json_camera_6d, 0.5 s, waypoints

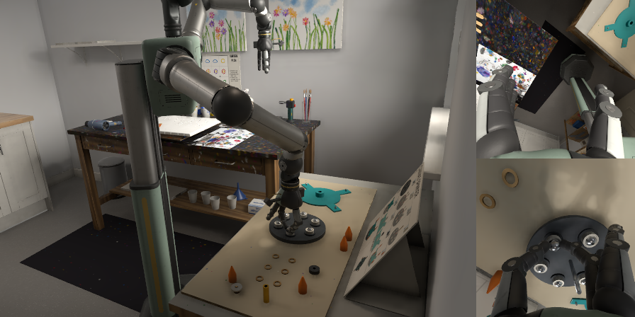R 173 232 1226, 3 93 36, -52 -30 80, 14, tips 0 -18 144, 23 87 141, 0 14 147, -23 78 145. L 133 -444 1778, 5 94 33, 2 33 -94, 126, tips 0 76 145, 23 -74 147, 0 -74 147, -23 -74 147. Base. Camera 1491, -5 -94 -33
{"right": {"position": [0.173, 0.232, 1.226], "rotation": [-0.854, 0.208, -0.476, -0.519, -0.296, 0.802], "gripper": 0.014, "thumb": [0.000, -0.018, 0.144], "index": [0.023, 0.087, 0.141], "middle": [0.000, 0.014, 0.147], "ring": [-0.023, 0.078, 0.145]}, "left": {"position": [0.133, -0.444, 1.778], "rotation": [0.999, -0.054, 0.001, 0.019, 0.333, -0.943], "gripper": 0.126, "thumb": [0.000, 0.076, 0.145], "index": [0.023, -0.074, 0.147], "middle": [0.000, -0.074, 0.147], "ring": [-0.023, -0.074, 0.147]}, "base": [0.000, 0.000, 0.000]}

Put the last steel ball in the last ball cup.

{"right": {"position": [0.173, 0.231, 1.226], "rotation": [-0.852, 0.210, -0.480, -0.523, -0.296, 0.799], "gripper": 0.023, "thumb": [0.000, -0.023, 0.145], "index": [0.023, 0.088, 0.141], "middle": [0.000, 0.020, 0.146], "ring": [-0.023, 0.083, 0.142]}, "left": {"position": [0.133, -0.444, 1.778], "rotation": [0.999, -0.053, 0.001, 0.019, 0.334, -0.942], "gripper": 0.126, "thumb": [0.000, 0.076, 0.145], "index": [0.023, -0.074, 0.147], "middle": [0.000, -0.074, 0.147], "ring": [-0.023, -0.074, 0.147]}, "base": [0.000, 0.000, 0.000]}
